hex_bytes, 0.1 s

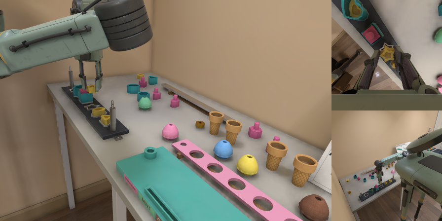R -254 270 802, 0 100 1, 100 0 0, 37. Base. Camera 370, 2 41 91, 100 -6 0

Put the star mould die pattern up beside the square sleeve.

7DB805894800800800FFF800800800
